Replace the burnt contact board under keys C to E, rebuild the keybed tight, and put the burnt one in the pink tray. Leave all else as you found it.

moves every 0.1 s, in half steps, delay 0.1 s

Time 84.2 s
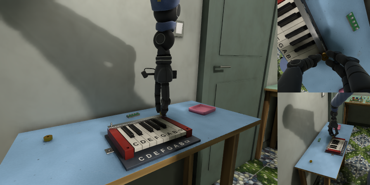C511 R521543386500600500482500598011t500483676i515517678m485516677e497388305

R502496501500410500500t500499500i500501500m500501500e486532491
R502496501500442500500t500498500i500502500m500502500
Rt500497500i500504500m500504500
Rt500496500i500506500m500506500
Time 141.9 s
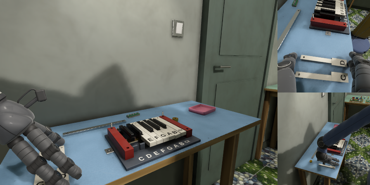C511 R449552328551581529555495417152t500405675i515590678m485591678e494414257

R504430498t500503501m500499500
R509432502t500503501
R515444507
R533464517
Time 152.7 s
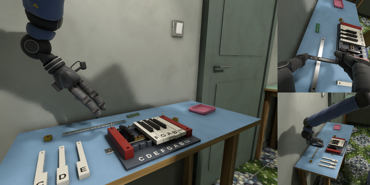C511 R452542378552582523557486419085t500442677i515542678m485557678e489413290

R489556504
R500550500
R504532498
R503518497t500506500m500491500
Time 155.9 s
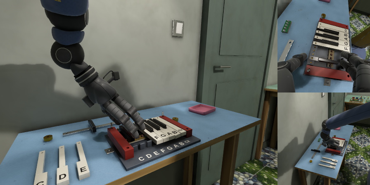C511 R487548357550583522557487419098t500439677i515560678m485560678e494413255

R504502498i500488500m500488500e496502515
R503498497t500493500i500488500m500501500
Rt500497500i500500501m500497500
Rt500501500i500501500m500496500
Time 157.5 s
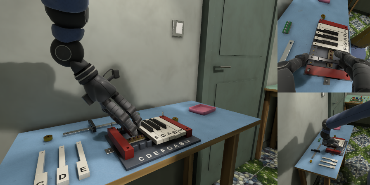C511 R487543357550584522557487419085t500442677i515542678m485558678e495410255

R500458503
R489464514
R474478528
R454490547
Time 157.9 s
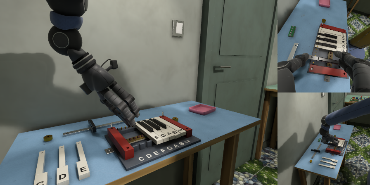C511 R482537362550584522557487419085t500442677i515542678m485558678e495406257

R438496563
R429498571
R428498573
R438504563500498500500
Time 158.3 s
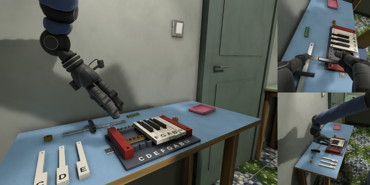C511 R466537377551583522557486419085t500442677i515542678m485558678e491408277

R452514549
R472534528
R489550514
R496554505
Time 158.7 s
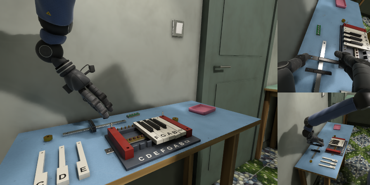C511 R460545383551583522557486419085t500442677i515542678m485558678e488416289

R500542500
R504528498
R504514498t500506500m500491500
Rt500502500m500497500
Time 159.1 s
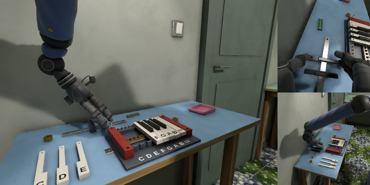C511 R460552383551583522558486419085t500442677i515542678m485558678e487421290

Rt500499500i500501500m500501500
Rt500498500i500503500m500502500
Rt500496500i500504500m500503500
Rt500495500i500505500m500504500
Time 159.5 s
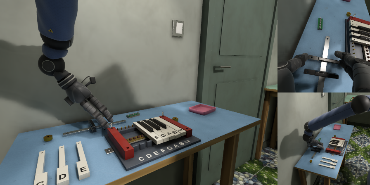C511 R460552383551583522558486419091t500439677i515545678m485560678e487421290

Rt500491500i500518500m500509500
Rt500495500i500518500m500505500
Rt500498500i500515500m500501500
Ri500507500
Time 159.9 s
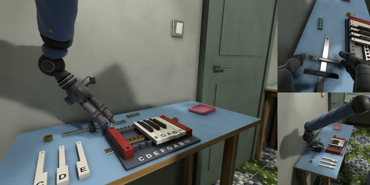C511 R460552383551583522558486419108t500434677i515562678m485566678e487421290

R501494498
R501484498
R504470498
R504448498
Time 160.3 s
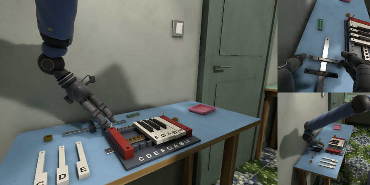C511 R460550383550583522558486419107t500434677i515564678m485565678e488419290

R503434497t500505500i500495500m500495500
R507440495500500503500t500513500i500488500m500487500
R510456490499502504500i500488500m500487500
R518476484498502506500i500488500m500487500
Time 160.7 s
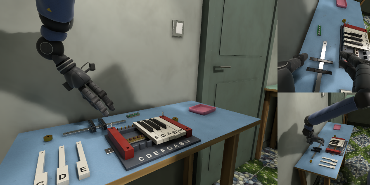C511 R461538382549585522558487419088t500444677i515555678m485555678e490410286

R523488478495502509500t500504500i500488500m500488500
R532494470494504513500t500503500i500488500m500488500
R540496463493506518500t500504500i500488500m500488500
R548494454492506522500t500511500i500488500m500488500
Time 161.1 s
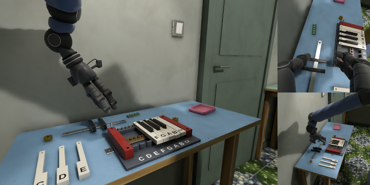C511 R468537375538591516556490418068t500450677i515540678m485540678e492403279

R554494449491506524500t500512500i500488500m500488500
R556496447491508524500t500512500i500488500m500488500e519452477
R556498447490508525500t500512500i500488500m500488500
R554496446490506525500t500512500i500488500m500488500
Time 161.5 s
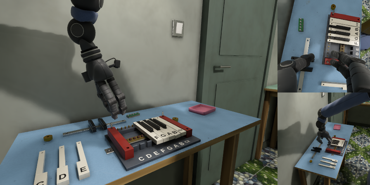C511 R480537363521598508553495416039t500464677i515526678m485526678e497391271

R553496448491506524500t500512500i500494500m500494500
R548496454492506522500t500513500i500495500m500495500
R544496459493506518500t500502500i500498500m500499500
R535498467496504515500t500503499i500495499m500495499
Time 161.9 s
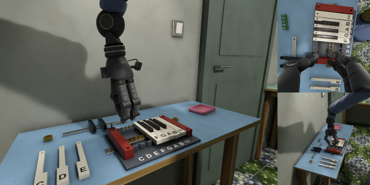C511 R488537354507600503551499414022t500476677i515520678m485520678e501383266

R526500475496504512500t500501500i500499500m500501500
R520508482496502507500t500505499i500498499m500498499
R513518490498500506500t500503500i500500501m500499500
R507524495t500501500i500499500m500499500
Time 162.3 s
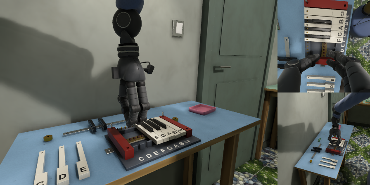C511 R492540350499600500549500413017t500479676i515518678m485518677e502383266

R504524498t500503499i500497500m500497500e487520516
R503512500t500501500i500499500m500501501
Rt500504499i500497499m500498500
R503496497t500500501i500501500m500501500
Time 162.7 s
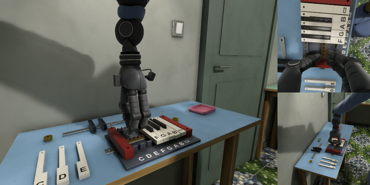C511 R492543350499600500549500413015t500480676i515517678m485518678e501384267

Rt500500501
hold
hold
R503506500
R503518500500502500500
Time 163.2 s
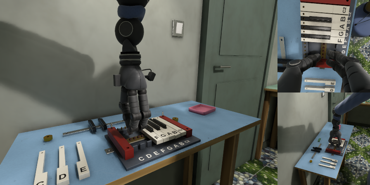C511 R492544350499600500549500413015t500480677i515517678m485518678e500385267

R503528500
R503530500
R501522498500500500500
R501512498
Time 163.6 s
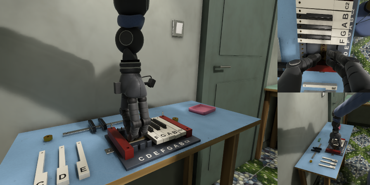C511 R492550350500600500548500413015t500480677i515517678m485518678e498390269

R503504500
hold
hold
Rt500506500i500496501m500496501
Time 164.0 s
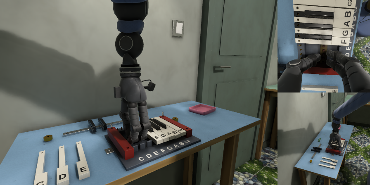C511 R492551350500600500548500413015t500480677i515517678m485518678e497391269

hold
Ri500495500m500496500
Rt500500499i500499499m500494499
Rt500504498i500496498m500497498
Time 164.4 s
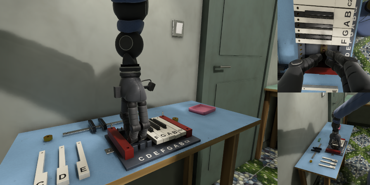C511 R492551350500600500548500413007t500484677i515514678m485514678e498391269

Rt500507497i500494498m500495498
hold
Rt500506498i500495499m500497499
Rt500505498m500496499
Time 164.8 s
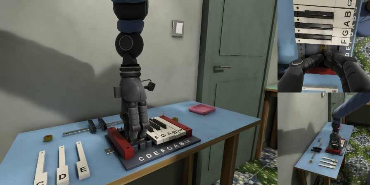C511 R492551350500600500548500413001t500488675i515511678m485512677e497391269

Rt500506498i500495498
Rt500507498i500494498m500495499
R501494498t500507497m500495498
R503484497t500508496i500493497m500494497
R504466498t500509496
R503446500i500492497m500493497
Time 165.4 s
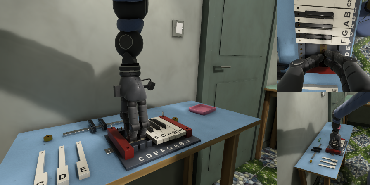C511 R492548350500600500549500413001t500488675i515511678m485512677e499389268

R504438501t500510495i500491496m500492497e518460500
R506446505e515466504
R512462523t500512495i500490496m500491497e505482519
R523480547e493498543
